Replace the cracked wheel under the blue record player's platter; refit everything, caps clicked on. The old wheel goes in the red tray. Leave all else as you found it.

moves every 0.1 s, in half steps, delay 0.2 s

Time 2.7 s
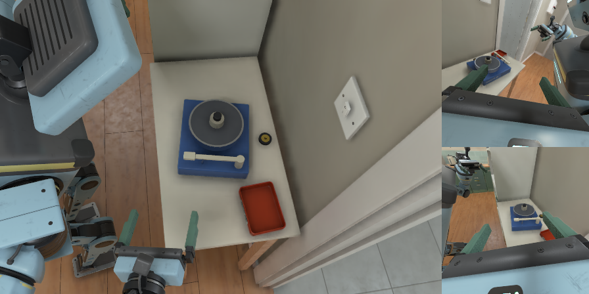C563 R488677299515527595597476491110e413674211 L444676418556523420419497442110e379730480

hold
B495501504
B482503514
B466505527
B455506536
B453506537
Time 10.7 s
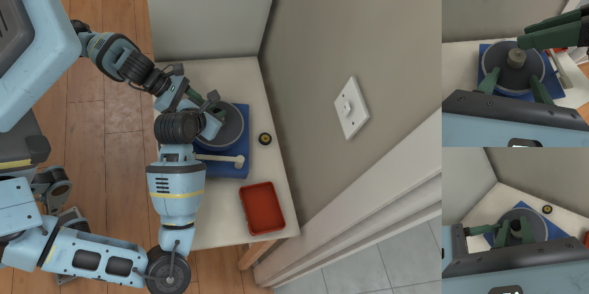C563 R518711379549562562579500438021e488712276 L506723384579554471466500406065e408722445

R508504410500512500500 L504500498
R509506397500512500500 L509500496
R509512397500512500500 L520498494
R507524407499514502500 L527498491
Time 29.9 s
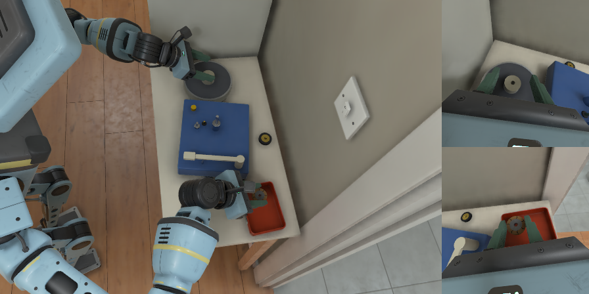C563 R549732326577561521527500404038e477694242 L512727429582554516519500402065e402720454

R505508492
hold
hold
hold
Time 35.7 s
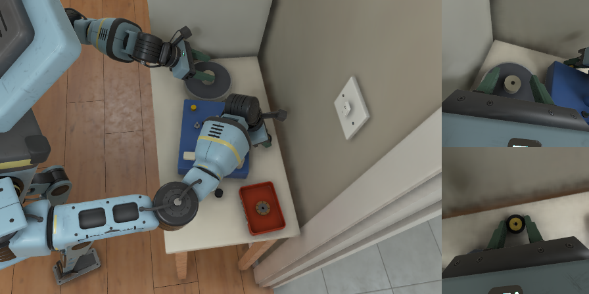C563 R557747380547588508517500402038e491698309 L512727429582554516519500402065e402720454

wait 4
R497490501
R496476500500498500500
R488456500
R478442500500496500500
R462426504500492500500
R451416502500490500500
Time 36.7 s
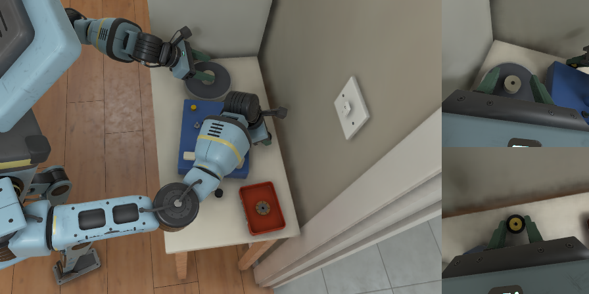C563 R555740380547588509519500402038e492695307 L512727429582554516519500402065e402720454

R442412501499488502500
R438416501499488502500
R431426504500486500500e504462479
R424440504500486500500
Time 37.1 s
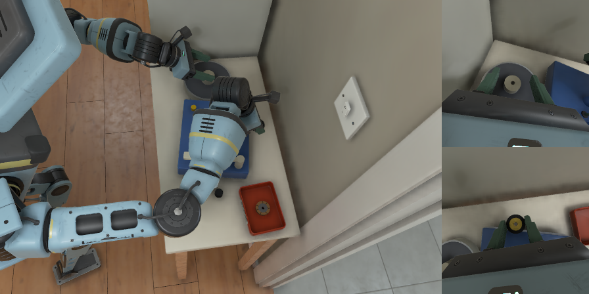C563 R544722380546588513526500404038e493687301 L512727429582554516519500402065e402720454

R412460503499488502500
R405478504499488502500
R404500505499486502500
R407518505499486502500
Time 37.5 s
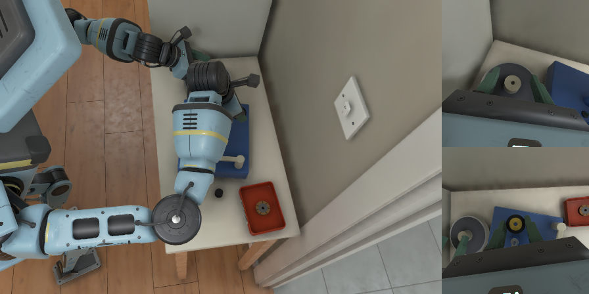C563 R527711381545588517535500406038e493683297 L512727429582554516519500402065e402720454

R422540503499488502500
R441554503502490501500
R462562504502490501500
R477556502500492500500
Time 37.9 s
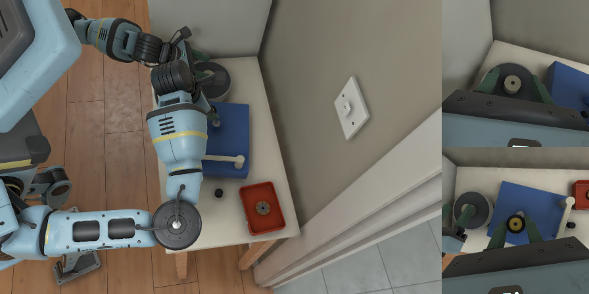C563 R509716382543588521544499410038e494687295 L512727429582554516519500402065e402720454

R488540500
R494522501499498502500
R499508502
R500504500
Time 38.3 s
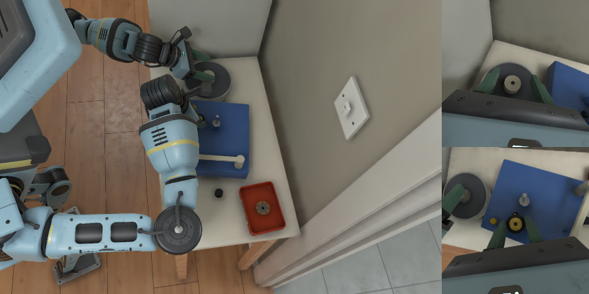C563 R504726382542588523548500412038e493692294 L512727429582554516519500402065e402720454

hold
hold
R500502500
R500506500
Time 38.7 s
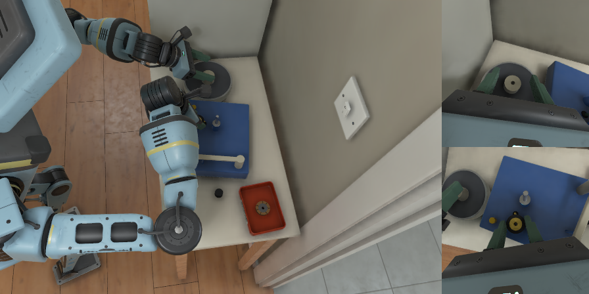C563 R504727382541588523549500413038e493692294 L512727429582554516519500402065e402720454

R500510500
R500512500
R500512500
R500514500
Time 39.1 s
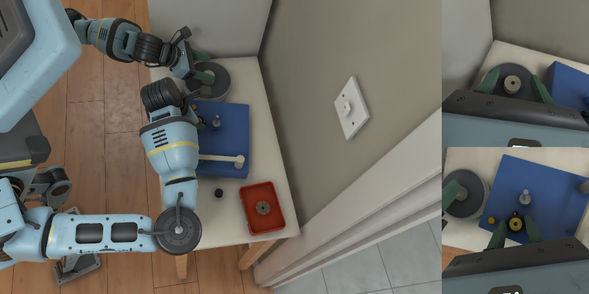C563 R504729382541588523549500413038e493694294 L512727429582554516519500402065e402720454

R500514500
R500512500
R500510500
R500508500
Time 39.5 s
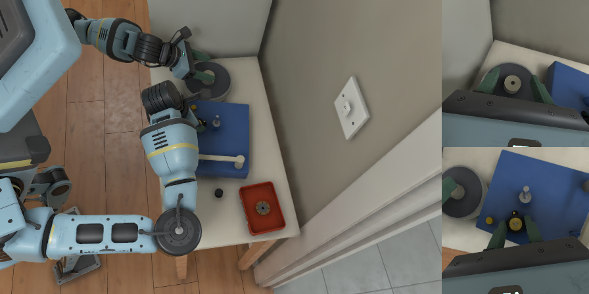C563 R504732382541588523549500413038e493695294 L512727429582554516519500402065e402720454

hold
hold
R500502500500500500514
R500500500
hold
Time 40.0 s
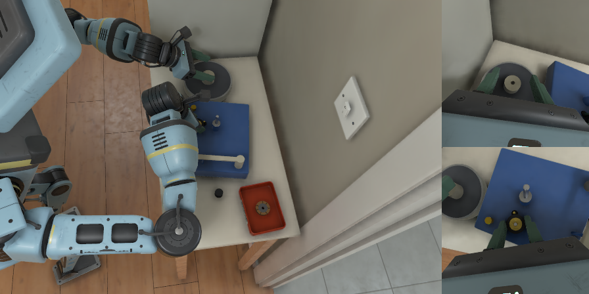C563 R504732382542588523549500413038e493695294 L512727429582554516519500402065e402720454

R500498500
R500492500
R501484503502500497500e501488503
R499476509504498493500e502484501
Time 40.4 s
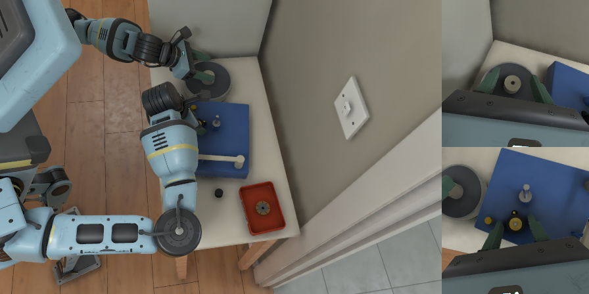C563 R504732382542588523549500413052e493695294 L512727429582554516519500402065e402720454

R498472515508498488500
R496472526512498481500
R495478535515496476484
R493488541514494474500
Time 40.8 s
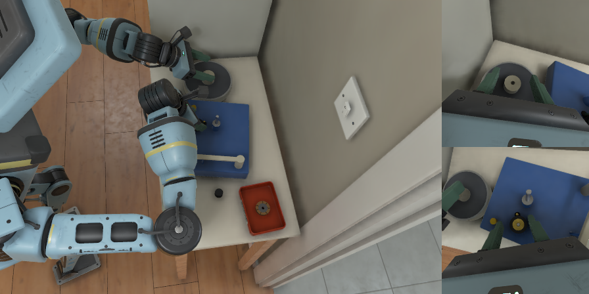C563 R504727384547584527549500413052e493693295 L512727429582554516519500402065e402720454

R495496542514496474500
R494500539515496476500
R494504532513496480500
R495504523509498487500
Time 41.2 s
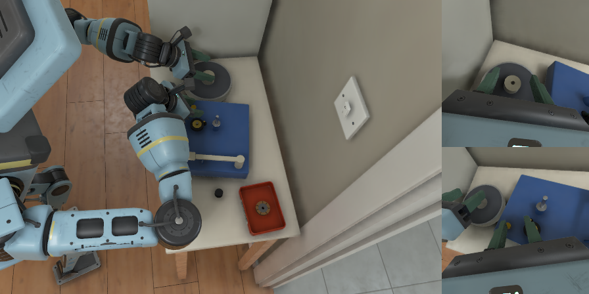C563 R503724393561570537552500415036e493695300 L512727429582554516519500402065e402720454

R496504514505498492500
hold
hold
hold
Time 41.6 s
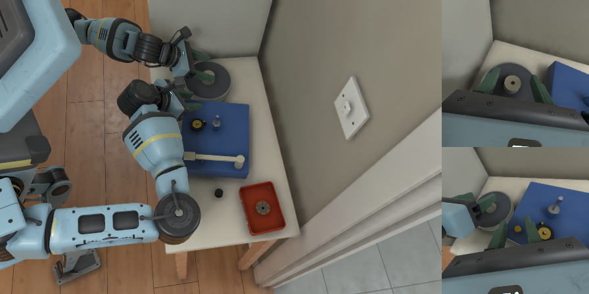C563 R502725397566562542554500416036e492697302 L512727429582554516519500402065e402720454

hold
R500508500500500500494 L500508500500500500489
R500518500 L502516501
R500528500 L503526499
R500532500e498510499 L503530499
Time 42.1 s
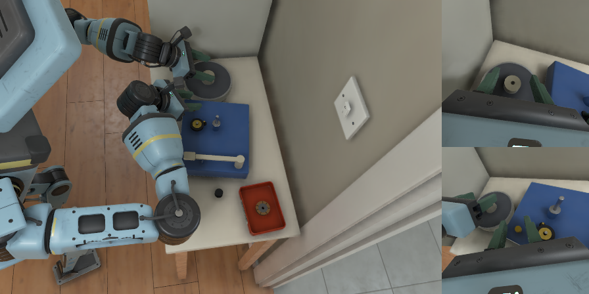C563 R502726397566562542554500416030e492698302 L512728429582554516519500402056e401721454

R500526500 L500530500
R500516500500500500470 L500526500
L499520502
L500512500
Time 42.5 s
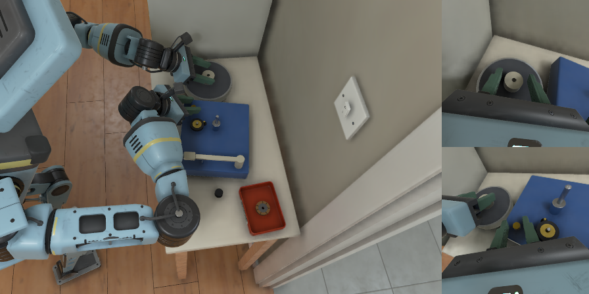C563 R502732397566562542554500416023e492700301 L513734429582554516519500402054e400724453

L500506500
hold
hold
L500500500500500500460
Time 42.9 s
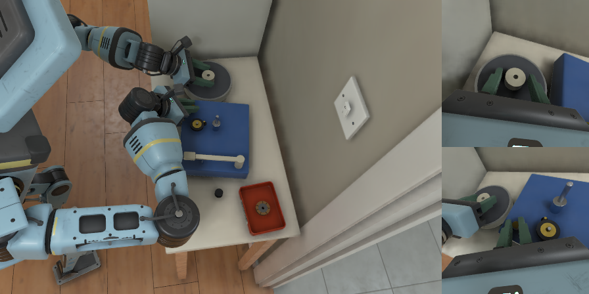C563 R502732397567561542554500416014e492700302 L513736429582554516519500402054e400725453

L500500500500500500460
L500500500500500500460
L500500500500500500461
hold
hold
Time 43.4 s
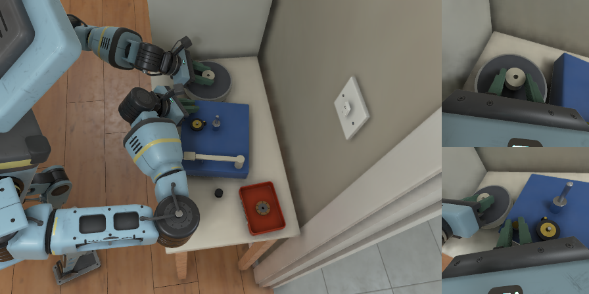C563 R502732397567561542554500416014e492700302 L513736429582554516519500402038e400725453

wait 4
R501494498
R502486494500502500500
R505474482500508500500
R508468469500512500500
R509470456500514500500
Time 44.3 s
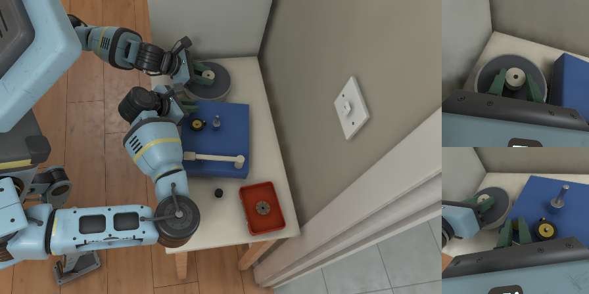C563 R502730395567562541552500414014e492699301 L513736429582554516519500402038e400725453

R510478447500516500500
R511492450500516500500
R509502460500512500500e501494479
R505506477500506500500
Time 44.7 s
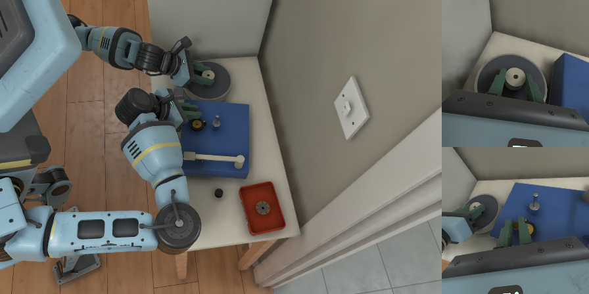C563 R504725385571562533542500409014e493697295 L513736429582554516519500402038e400725453

R501504491500504500500
hold
R500502500
hold
